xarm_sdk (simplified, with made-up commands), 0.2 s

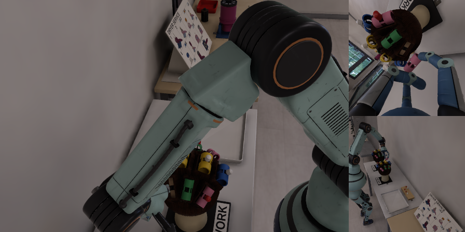R 391 71 251, -5 -70 -71, 94 21 -27, 51, tips 0 29 102, 31 19 147, -32 18 147. Base. Camera 223 491 867, 21 -73 -65, -97 -23 -5
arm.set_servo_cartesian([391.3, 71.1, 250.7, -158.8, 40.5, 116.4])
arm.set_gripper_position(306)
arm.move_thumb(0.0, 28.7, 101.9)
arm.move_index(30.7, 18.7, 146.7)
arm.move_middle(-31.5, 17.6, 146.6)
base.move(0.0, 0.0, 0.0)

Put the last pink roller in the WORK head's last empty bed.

arm.set_servo_cartesian([387.1, 66.9, 243.7, -158.5, 40.5, 116.8])
arm.set_gripper_position(215)
arm.move_index(25.5, 18.3, 145.7)
arm.move_middle(-26.2, 17.3, 145.6)
base.move(0.0, -0.1, 0.0)
